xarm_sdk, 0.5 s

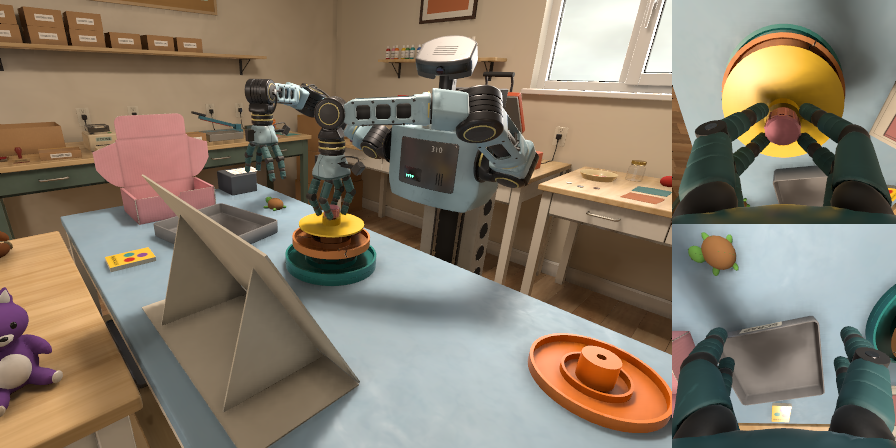R 482 -311 171, 0 0 -100, 0 100 0, 112, tips 19 -66 131, 19 66 131, -19 66 131, -19 -66 131. L 506 5 142, -1 1 -100, 100 6 0, 30, tips 19 23 131, 19 -23 131, -19 -23 131, -19 23 131. Base. Camera 1081 628 438, -64 -67 -37, -73 68 2
right.set_servo_cartesian([481.7, -310.6, 170.8, 180.0, -0.1, -180.0])
right.set_gripper_position(850)
right.move_thumb(18.6, -65.9, 131.1)
right.move_index(18.6, 65.8, 131.2)
right.move_middle(-18.6, 65.8, 131.2)
right.move_ring(-18.6, -65.7, 131.2)
left.set_servo_cartesian([505.6, 5.5, 141.8, -179.7, -0.3, 93.2])
left.set_gripper_position(229)
left.move_thumb(18.6, 22.9, 131.1)
left.move_index(18.6, -23.3, 131.1)
left.move_middle(-18.6, -23.2, 130.5)
left.move_ring(-18.6, 23.0, 130.8)
base.move(0.0, 0.0, 0.0)

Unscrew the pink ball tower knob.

right.set_servo_cartesian([481.5, -310.7, 170.8, 180.0, -0.1, -180.0])
right.move_index(18.6, 65.7, 131.2)
right.move_middle(-18.6, 65.7, 131.2)
left.set_servo_cartesian([505.9, 5.4, 141.8, -179.7, -0.2, 22.6])
left.set_gripper_position(232)
left.move_thumb(18.7, 22.9, 131.3)
left.move_index(18.6, -23.5, 131.2)
left.move_middle(-18.6, -23.8, 130.4)
left.move_ring(-18.6, 23.7, 130.7)
base.move(-0.1, 0.1, 0.0)
